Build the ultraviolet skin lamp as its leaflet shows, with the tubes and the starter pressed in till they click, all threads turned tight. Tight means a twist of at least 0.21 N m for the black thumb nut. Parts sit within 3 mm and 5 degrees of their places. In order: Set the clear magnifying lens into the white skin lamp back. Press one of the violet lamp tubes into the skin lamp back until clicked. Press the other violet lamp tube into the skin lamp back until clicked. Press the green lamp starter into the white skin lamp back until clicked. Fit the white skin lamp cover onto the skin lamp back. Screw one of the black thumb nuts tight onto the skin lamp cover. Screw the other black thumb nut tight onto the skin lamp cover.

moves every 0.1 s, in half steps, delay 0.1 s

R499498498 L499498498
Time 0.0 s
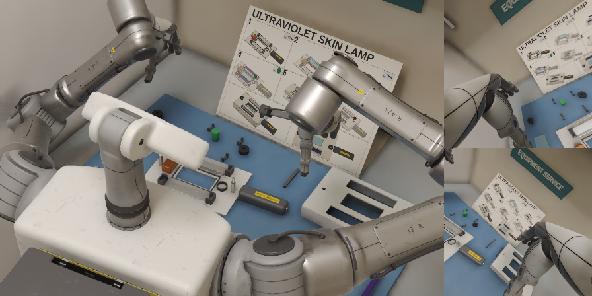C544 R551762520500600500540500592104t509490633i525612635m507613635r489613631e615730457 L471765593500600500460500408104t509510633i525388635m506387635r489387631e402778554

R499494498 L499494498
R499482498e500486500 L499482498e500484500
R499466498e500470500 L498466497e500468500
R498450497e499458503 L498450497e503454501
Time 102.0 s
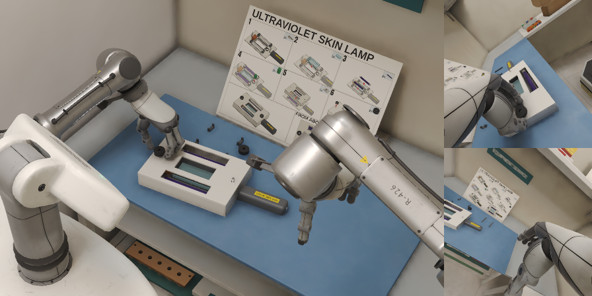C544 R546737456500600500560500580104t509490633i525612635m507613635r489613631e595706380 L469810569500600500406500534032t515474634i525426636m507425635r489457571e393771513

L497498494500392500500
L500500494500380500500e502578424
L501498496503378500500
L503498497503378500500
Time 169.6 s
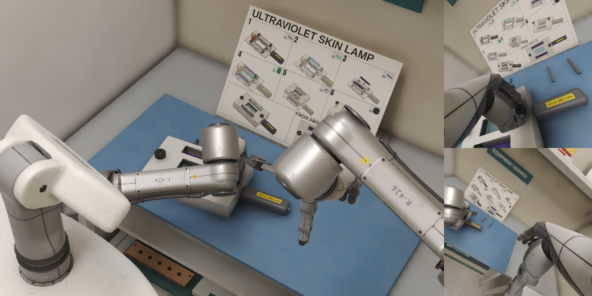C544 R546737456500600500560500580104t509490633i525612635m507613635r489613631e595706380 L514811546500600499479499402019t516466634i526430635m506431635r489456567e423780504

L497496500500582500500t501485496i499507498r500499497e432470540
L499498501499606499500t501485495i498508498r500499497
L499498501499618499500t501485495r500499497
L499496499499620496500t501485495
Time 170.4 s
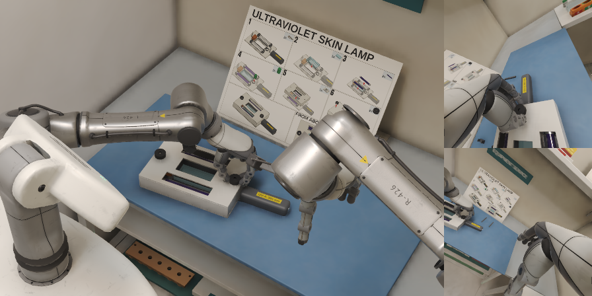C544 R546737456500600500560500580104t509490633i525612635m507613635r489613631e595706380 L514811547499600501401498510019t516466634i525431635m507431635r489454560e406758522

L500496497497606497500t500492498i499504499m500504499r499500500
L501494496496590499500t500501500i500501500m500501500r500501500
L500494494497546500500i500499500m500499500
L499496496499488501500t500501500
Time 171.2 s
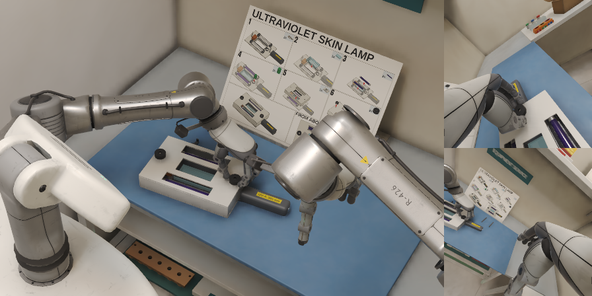C544 R546737456500600500560500580104t509490633i525612635m507613635r489613631e595706380 L513811547498600500405498530024t515469634i526429636m507429635r489454560e412751525

L499500496503384497500t500502500i500498500
L501498496504380499500
L501498496503378500500t501497500i500503500m500502500r500503511
L501498499503378500500t501496500i500505500m500504500
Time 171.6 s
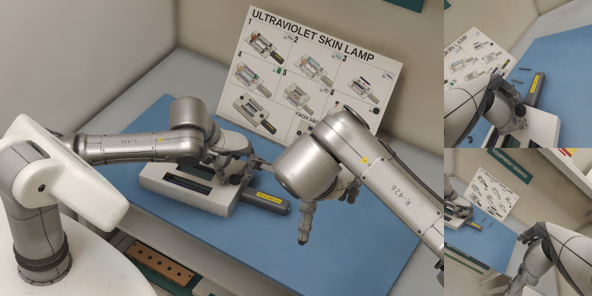C544 R546737456500600500560500580104t509490633i525612635m507613635r489613631e595706380 L513811546499600499414498449030t515472634i526426636m507426635r489454561e405767516

L501498499503384500500t501496500i500506500m500504500
L500498497504404501500t501497500i500501499m500504500
L499498496504442501500t500502500m500504500
L499498499503500503500t500497499i499504499m500501499
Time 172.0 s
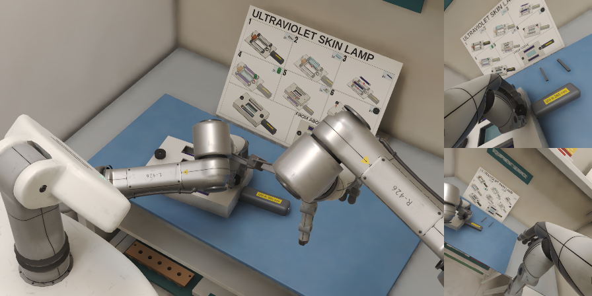C544 R546737456500600500560500580104t509490633i525612635m507613635r489613631e595706380 L514811546501600499471499404023t515468634i526429635m507430635r489457571e419779505

L497500500501554501500t501490497i499508499m500504498r500499498
L496500501501594501500t501484495i499510498m500507497r500500497e430462546
L496498501500614500500t501484496r500500497
L497498500499620499500t501485496r500500497
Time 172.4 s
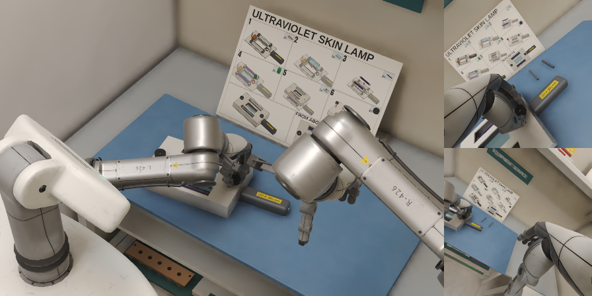C544 R546737456500600500560500580104t509490633i525612635m507613635r489613631e595706380 L514811546499600500433499426020t516467633i526431635m507431635r489457569e413776509

L497498500497620497500t501485496r500500497
L499498501497616497500t501485496r500500497
L499498501497612497500t501485496r500499497
L500498500497612500500t501485496r500499497
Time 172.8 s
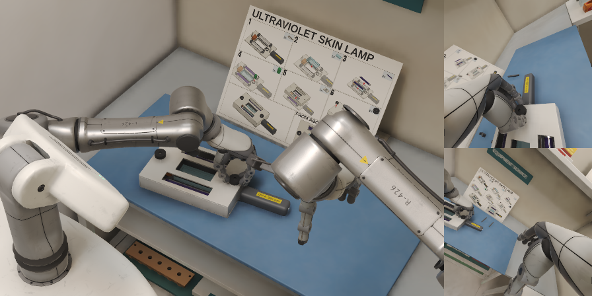C544 R546737456500600500560500580104t509490633i525612635m507613635r489613631e595706380 L514811546499600501400499501020t516467634i526432635m507431634r489457565e405760521

L500498500497610500500t501488497i499506499m500504499r500500498
L500496497496598499500t500496499i500502499m500501499r500501501
L500496497497574497500t500501500i500500499m500499500r500501502
L499496496499520499500i500499500
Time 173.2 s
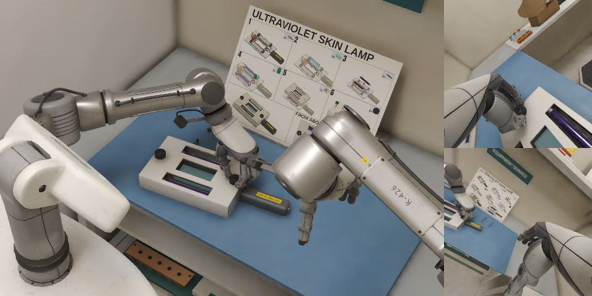C544 R546737456500600500560500580104t509490633i525612635m507613635r489613631e595706380 L514811547500600500426500567021t516468634i526431635m507431635r489457564e419749524

L497496497499468501500t500501500m500499500
L494498497500426503500i500499500m500498500
L494498497501404501500t500502500i500497500m500497500
L496500496501396499500t500503500m500497500
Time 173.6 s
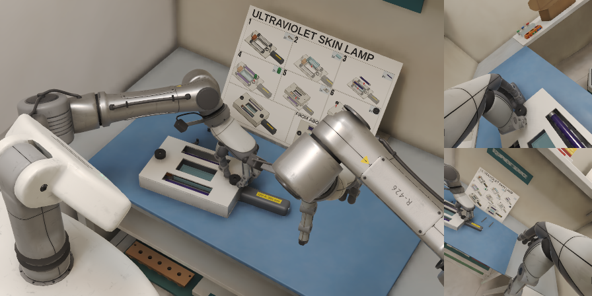C544 R546737456500600500560500580104t509490633i525612635m507613635r489613631e595706380 L514811547498600500410498543024t515470634i526430635m507429635r489457565e416750524

L499498496500394497500t500499500i499502500m500499500r500500507e445554476
L500498497500394497500t501495500i499505500m500499501
L501498496503396497500t501495500
L500498497504410499500t501496500i500499500
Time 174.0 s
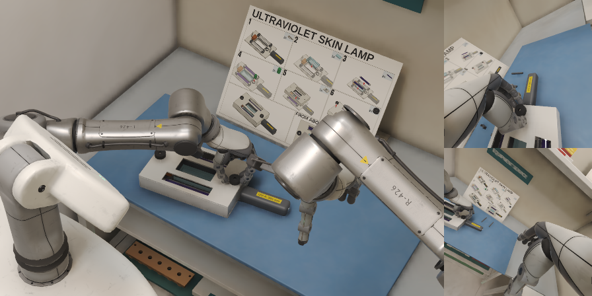C544 R546737456500600500560500580104t509490633i525612635m507613635r489613631e595706380 L513811546499600498405499470024t515468634i526430636m507426635r489457571e404760521

L499498499503434500500t500498499i500502499m500502499
L500500500503484500500t500493498i499506498m500505498r500499498
L500500500503534500500t501487496i498510497m500507497r500500497
L499500501500574500500t501488496i499508498m500505498r500500497
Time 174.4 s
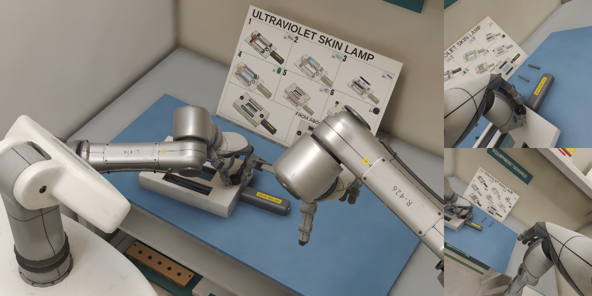C544 R546737456500600500560500580104t509490633i525612635m507613635r489613631e595706380 L514811546500600500418500443021t516467634i526431635m507429634r489456570e406769515

L499500501500596500500t501486496i499508498m500505499r500500497
L499498501499604499500t501486496r500500497
L499498501499606499500t501486496r500500497e546434531
L500498503497606500500t501486496r500499497
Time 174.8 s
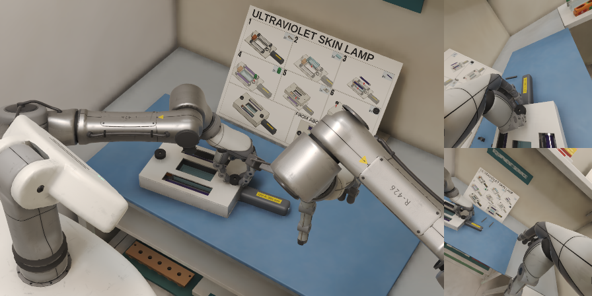C544 R546737456500600500560500580104t509490633i525612635m507613635r489613631e595706380 L513811546499600500400499507019t516466633i526432635m507430634r489456566e405755523

L500498500499604499500t500489497i499506499m500504499r500500498
L501496499499590499500t500497499i499502499m500501499r500500501
L503496497497570500500t500501500i500500499m500499500
L501496496497540500500i500499500
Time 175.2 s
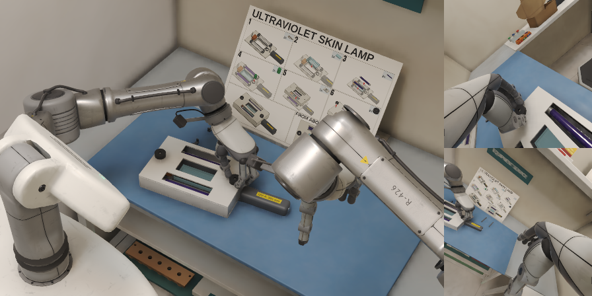C544 R546737456500600500560500580104t509490633i525612635m507613635r489613631e595706380 L514811547500600500427500568020t516467634i526431635m507429634r489456565e419748525

Lt500501500m500499500
L499496496500504500500i500499500m500498500
Lt500501500i500497500m500497500
Lm500499500
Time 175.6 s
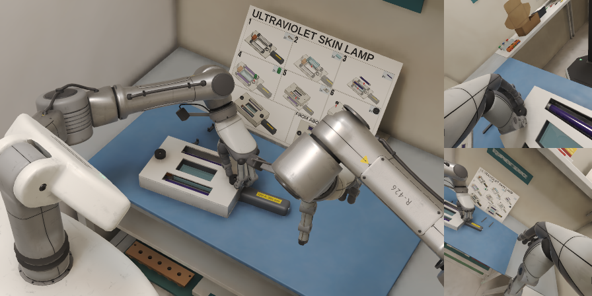C544 R546737456500600500560500580104t509490633i525612635m507613635r489613631e595705380 L514811546500600500435501576025t515469634i526430635m507427634r489456566e426747524

L499498499500494500500
L499498499500472500500t500500499
L496500499501444501500
L493500499501418501500
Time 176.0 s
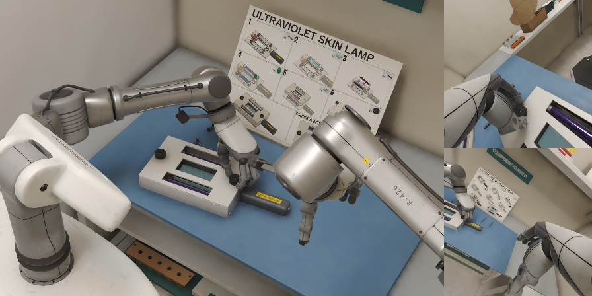C544 R546737456500600500560500580104t509490633i525612635m507613635r489613631e595706380 L514811547500600500426500567027t515470633i526427635m507427634r489456566e424747524

L493500496500400500500r500500501
L496498496501392499500t500502501i500499500r500501503e426556481
L497498494503390497500m500499501r500501504
L500498494503386497500t500502501r500500503
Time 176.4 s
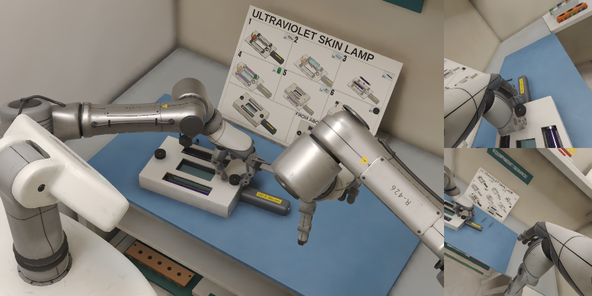C544 R546737456500600500560500580104t509490633i525612635m507613635r489613631e595706380 L513811546498600499400498503029t515471633i526427635m507426634r489457568e407753524

L501498496503382497500e514588446
L501498499503380497500i499500500
L500500497503378500500r500500501
L500498497504390501500t500501500
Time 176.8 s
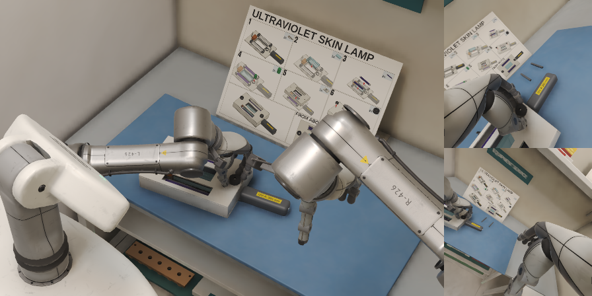C544 R546737456500600500560500580104t509490633i525612635m507613635r489613631e595706380 L513811546500600498432499427031t515473634i526426635m507426635r489457570e407770514

L500498497503412503500r500500501
L500498497503442503500
L499498499503474503500
hold
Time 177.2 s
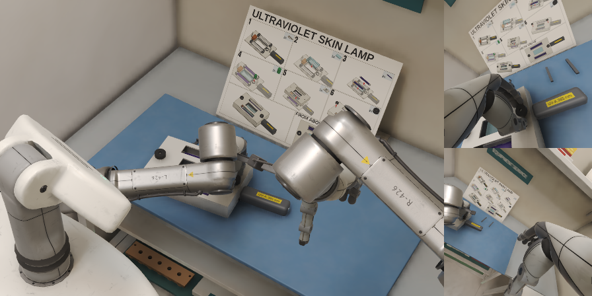C544 R546737456500600500560500580104t509490633i525612635m507613635r489613631e595706380 L514811546501600499480499402031t515473634i525426635m507426635r489457571e421779505

hold
hold
L500500500t501496500i500503500m500504500
L501500499t501493500i500507500m500507500
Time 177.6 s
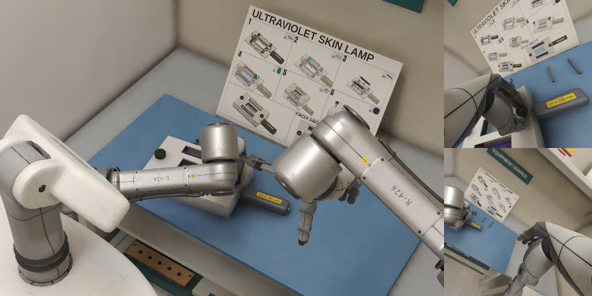C544 R546737456500600500560500580104t509490633i525612635m507613635r489613631e595706380 L513811546500600500480500402031t515473634i525426635m507426635r489457571e422779505

L501500499500502500500t502490500i500510500m500510500
L499498499500504500500t501494500i500505500m500505500
Lt500494498i499502499m500503498
L499500499500506500500t502480493i498508497m499509495r500500497
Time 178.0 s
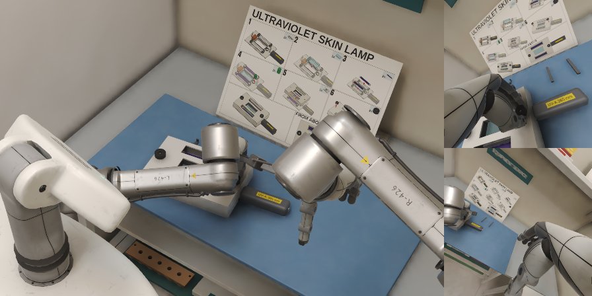C544 R546737456500600500560500580104t509490633i525612635m507613635r489613631e595706380 L514811546499600500478500402021t515469635i526432636m507431636r489457571e423779505

L499500499500518500500t503468486i498515494m499516492e482490513
L497498500501532499500t503469487r500500497
L497498500499540499500t502476491i498512496m500512495r500500497
L497496500499538499500t502473489i497513495m500514493r500500497
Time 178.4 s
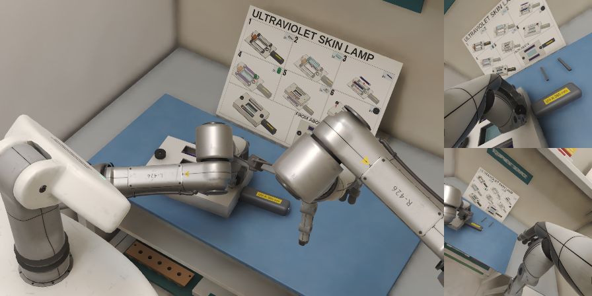C544 R546737456500600500560500580104t509490633i525612635m507613635r489613631e595706380 L514811546499600500463500407018t516466634i526433635m506432635r489457568e419777507

L497496500499526499500t503469487i497515495m500516493r500500497
Lt503467486i498515494m499516492r500499497
Lt503470488i498514495m499515493r500499497
Lt501478492i498510497m499511495r500499497
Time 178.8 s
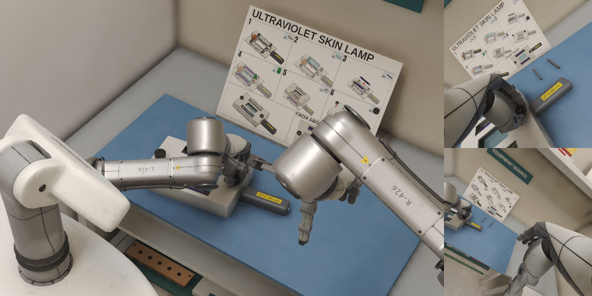C544 R546737456500600500560500580104t509490633i525612635m507613635r489613631e595706380 L514811546500600499450499414018t516466634i526433635m506432635r489456564e414776509

Lt501478492
Lt501477492r500499498
Lt501477492r500498499
L497496500t501477492
Lt501477492
Lt501477492
Lt501474490i498513496m500513495
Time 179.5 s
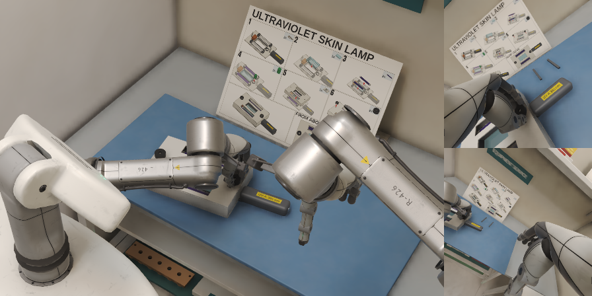C544 R546737456500600500560500580104t509490633i525612635m507613635r489613631e595706380 L514811546500600499450499414019t516467634i525432635m506432635r489453560e414776509

Lt502470488i498514495m500515494
L497496500500508500500t502467486i498516494m500516493
L497496500500524500500t502467486
L497496500501536499500t502467486
L497496500501540499500t502467486
